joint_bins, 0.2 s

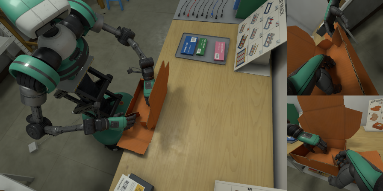R joints -10 33 8 128 62 -59 25, 415 -173 51, -1 68 -74, 100 2 0, 52, tips 15 16 124, 21 89 125, 4 77 125, -13 77 122, -27 82 110. L joints 49 22 -51 94 56 -67 -31, 505 -27 17, 15 2 -99, -22 98 -1, 63, tips 10 -9 124, 19 -88 125, 4 -86 125, -12 -87 122, -28 -89 109. Torso joints 231. Base. Camera 744 -468 889, -29 44 -85, 94 31 -15

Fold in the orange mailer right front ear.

129 127 126 129 125 129 131 125 128 129 128 128 128 128 128 125 128 128 125 128 128 126 128 128 128 128 128 128 128 128 166 128 128 128 128 128 128 128 128 128 128 128 128 128 128 128 128 128 128 128
